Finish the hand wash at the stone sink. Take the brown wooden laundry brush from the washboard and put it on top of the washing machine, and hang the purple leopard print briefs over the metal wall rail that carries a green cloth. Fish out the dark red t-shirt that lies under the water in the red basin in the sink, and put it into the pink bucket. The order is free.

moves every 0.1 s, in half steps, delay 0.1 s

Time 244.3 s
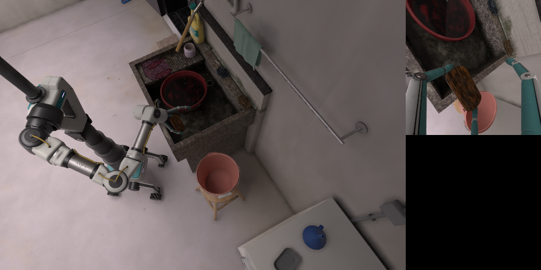C564 R435815423548582531581472449151t500436703i583548700m428546700e380757314

B544431509
B544432508
B544432508
B544432509
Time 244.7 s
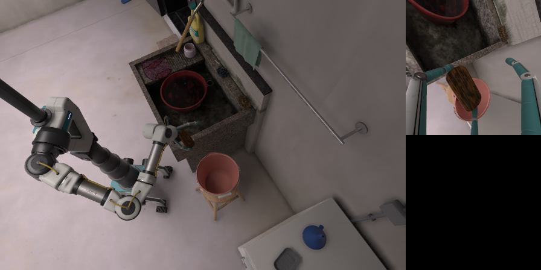C564 R450815396547582532582472451151t500436703i583548700m428546700e397757286

B543433509
B542433509
B542434508
B541435508
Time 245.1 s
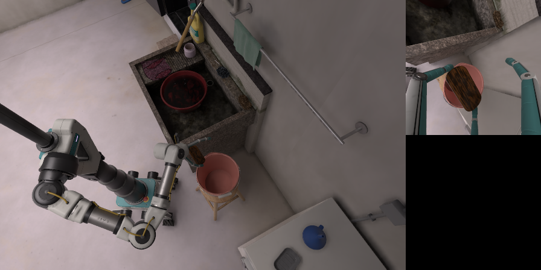C564 R465815371547582533583472453151t500436703i583548700m428546700e415757260

B540437508
B540439508
B539440508
B538442507
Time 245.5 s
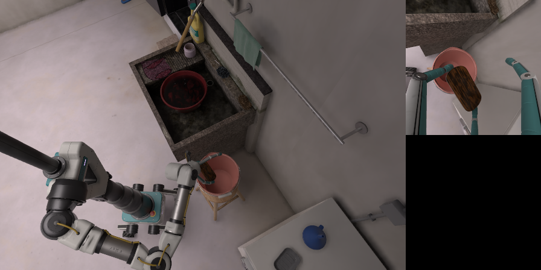C564 R479815348546582534584472455151t500436703i583548700m428546700e432757236

B536443507
B535445507
B534446507
B533449507
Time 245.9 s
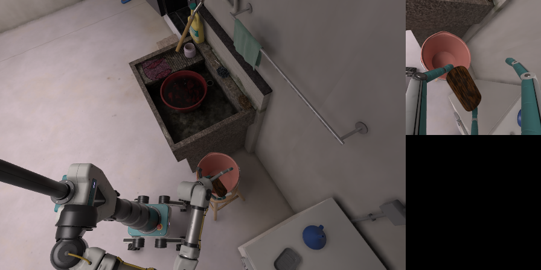C564 R493815328545582535585472456151t500436703i583548700m428546700e447757215

B531451506
B530453506
B528456506
B527458506
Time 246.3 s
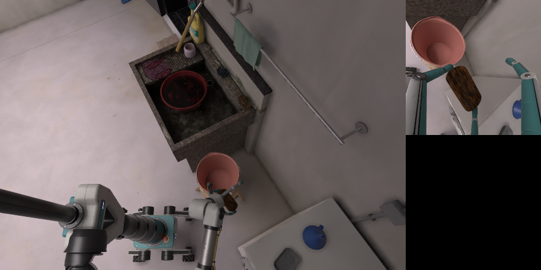C564 R504815311544582536586472458151t500436703i583548700m428546700e461757197

B525461505
B523463504
B521467504
B520469504
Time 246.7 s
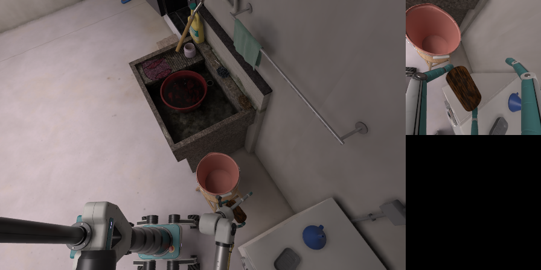C564 R514815297544582536587472459151t500436703i583548700m428546700e472757183

B518472504
B516475503
B514478503
B512481502
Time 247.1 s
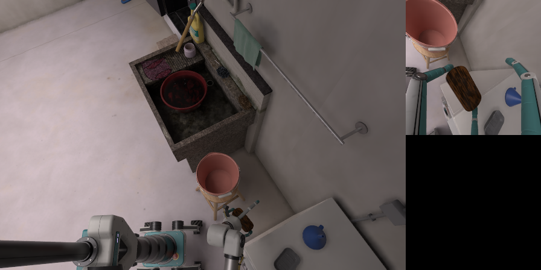C564 R520815288544582537587472460151t500436703i583548700m428546700e480757174

B510484502
B508487502
B506490502
B504493501
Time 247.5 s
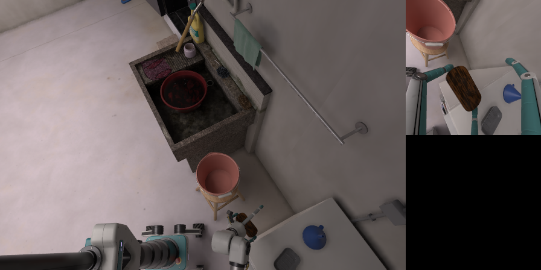C564 R524815284543582537587472460151t500436703i583548700m428546700e484757169

hold
hold
hold
R511498490500504500500
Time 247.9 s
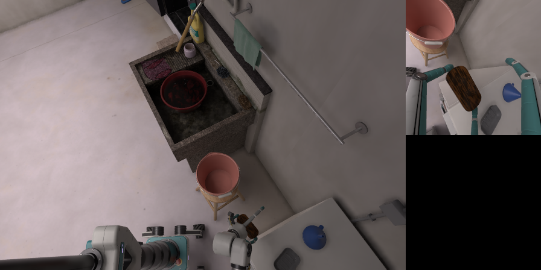C564 R524815283543582537587472460151t500436703i583548700m428546700e484757168

R527498472500508500500
R552500445500514500500
R571500426500518500500
R589500409500522500500
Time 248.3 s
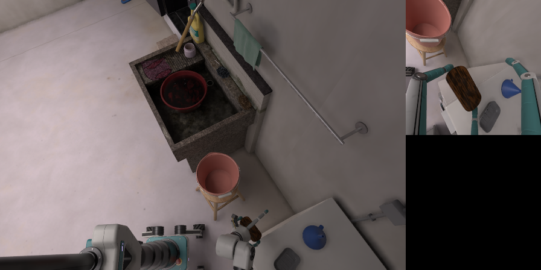C564 R531815276546582534585472455151t500436703i583548700m428546700e483756164

R602500399500524500500
R608500394498526499500
R610500390498528499500
R612500391499528497500
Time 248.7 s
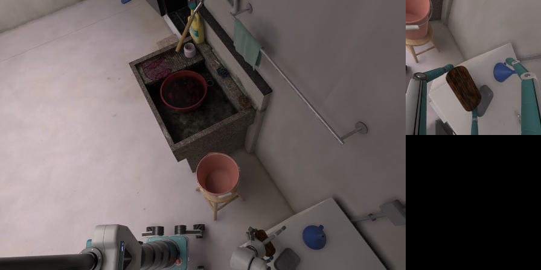C564 R549816259550582527578472444151t500436703i583548700m428546700e481754156

R610502390499528497500
R612502391498528499500
R612500391500528500500
R612498391500528500500
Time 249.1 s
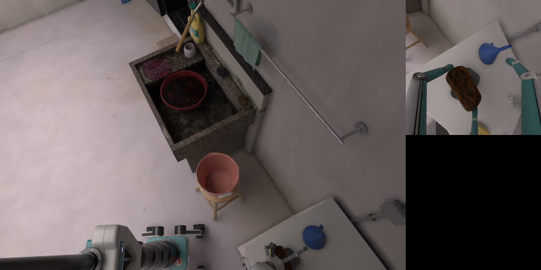C564 R568817240554582519568472432151t500436703i583548700m428546700e480752152

R612500391501528498500
R610500390499528497500
R611500393499528497500
R604506400498526499500
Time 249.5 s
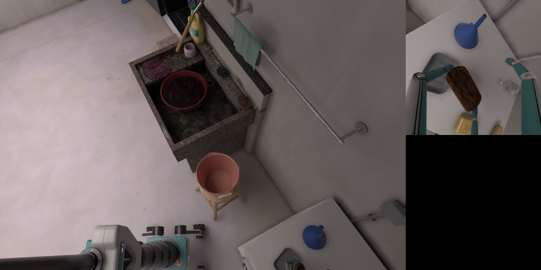C564 R587817221556582511556472422151t500436703i583548700m428546700e481750153

R596514409498524499500
R575524427498520499500
R558532447499514497500
R539540465499510497500
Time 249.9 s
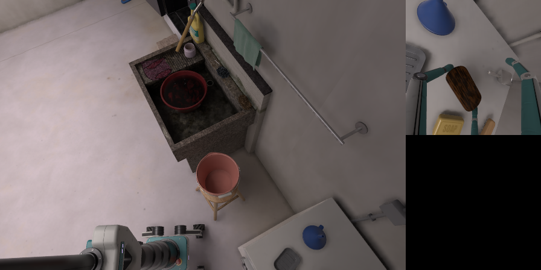C564 R601821207557582504547472416151t500436703i583548700m428546700e483750159

R528548478
R520554487498504499500
R513556494
R508548498
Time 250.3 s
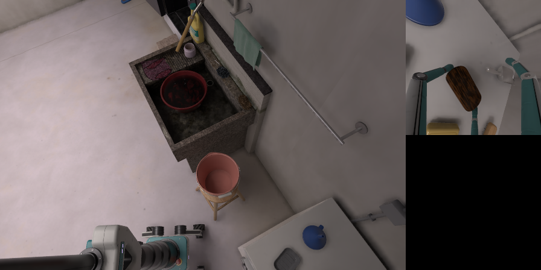C564 R606830204557582502544471415151t500436703i583548700m428546700e484753164

R503536502
R502522501
R498510503
hold
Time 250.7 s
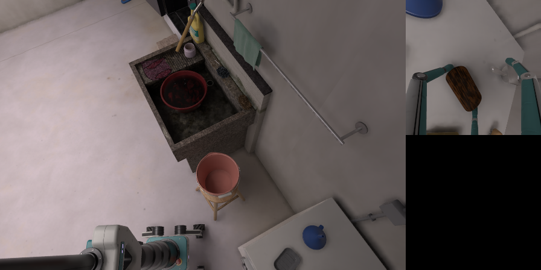C564 R607835204557582502544471415151t500437703i583548700m428547700e485755167

hold
hold
R496478500t500505500m505494502
R493454500t500499500m500499500
R488416500m499500500
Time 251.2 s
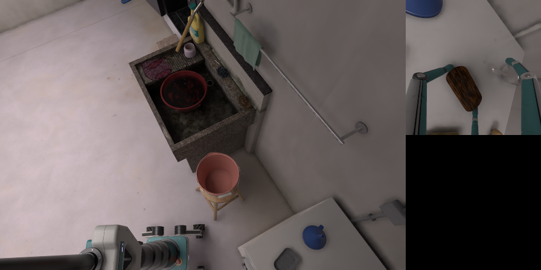C564 R606834204557582501544471415151t500437702i583548700m428548700e485754166

R478388500t500499500m499501500
R452374493t500498500m499501500
R420382484501502498500t500491500m496501500
R383414471501504498500t500478499m492501500e444478379
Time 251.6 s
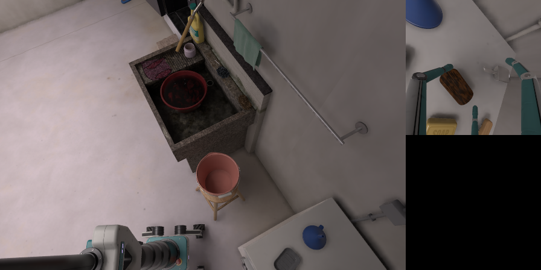C564 R602817203558582502544471415155t500434702i583548700m426549700e482747154

R356450462501506498500t500479498m494499500
R342480458501506498500t500486498m498498500
R335496457501506498500t500494498m501497500
R334502458501506498500
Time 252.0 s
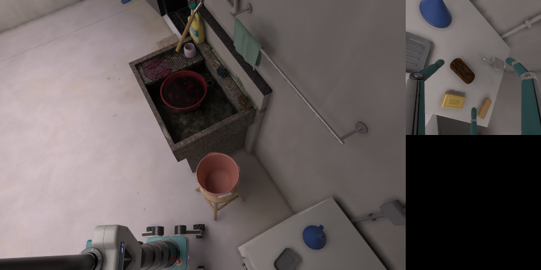C564 R581809197560580501541470414174t500410701i583548700m419548700e470746134

R336504459501506498500
R348504463499506497500
R367502467i499500500
R396500477500504500500i498499500
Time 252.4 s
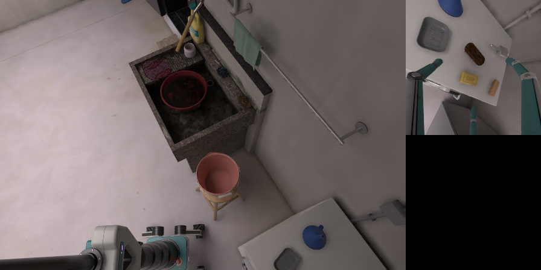C564 R555809190561579499537470412174t500408700i583548700m420546700e455744119

R425500483500504500500i497498500
R456500491
hold
hold
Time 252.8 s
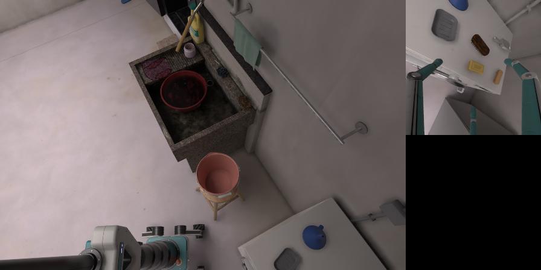C564 R543809187562578498535470412172t500408700i580546700m420546700e449743115

hold
hold
hold
B499501501
B497507505
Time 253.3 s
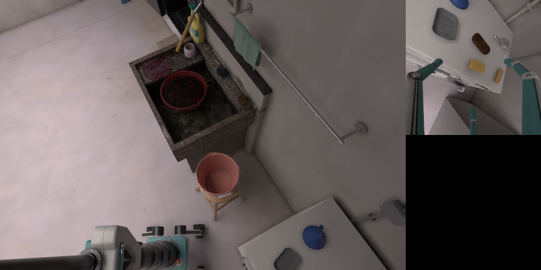C564 R543810187562579498535470412172t500408700i580546700m420546700e449743115

B492517511
B488527518
B483536523
B479544528
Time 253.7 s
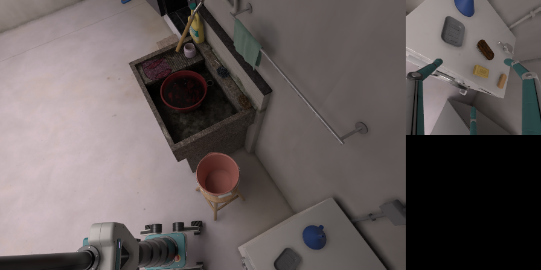C564 R541810202562579501539470413172t500408700i580546700m420546700e451744128

B475550533
B473555537
B470559540
B468562542
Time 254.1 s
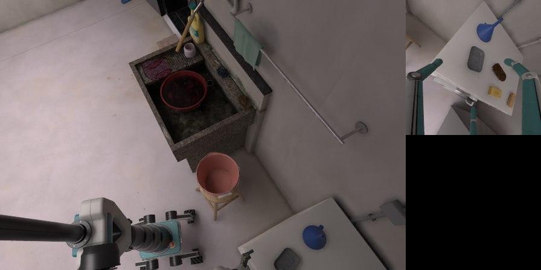C564 R532809240561579507548470418172t500408700i580546700m420546700e450744156

B467564543
B467565544
B467565544
B468563542
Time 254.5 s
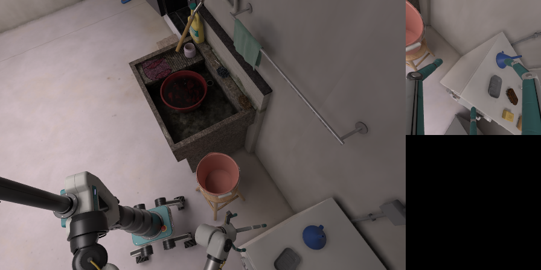C564 R516810283560579514558470424172t500408700i580546700m420546700e445743189

B470560540
B472556537
B475550534
B479544529
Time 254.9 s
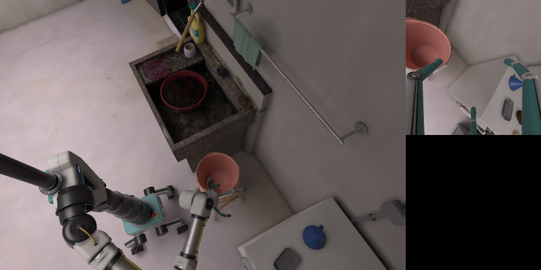C564 R498809319558579520565469431172t500408700i580546700m420546700e437743217

B483536524
B487528518
B491518512
B495509506
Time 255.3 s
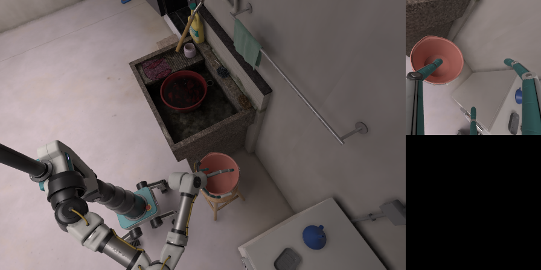C564 R487809337557579523569469435172t500408700i580546700m420546700e432743231

B500505504
B505509506
B510518512
B514528518
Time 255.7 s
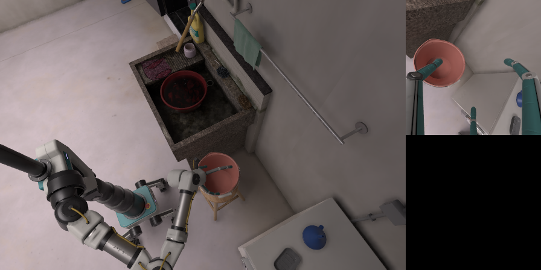C564 R488810341556579525571470436172t500408700i580546700m420546700e434743237

B519537524
B522545529
B525551533
B528556537
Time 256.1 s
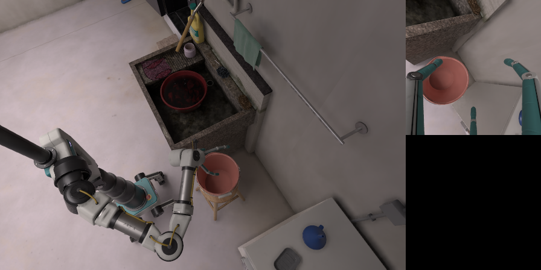C564 R484810375554579529575470442172t500408700i580546700m420546700e440744267

B530559540
B531562542
B532565544
B533566544
